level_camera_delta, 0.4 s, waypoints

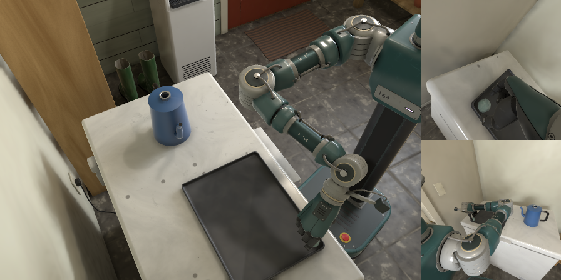R 239 921 355, 1 100 0, -67 1 -74, 30, tips 15 16 124, 15 77 126, 6 44 74, -10 40 66, -22 39 59. Base. Camera 966, -3 80 60, 100 4 0

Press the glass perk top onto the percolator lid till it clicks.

R501514499500500500490t500506500i500492500m500500500r500500500l500500500 B500500500
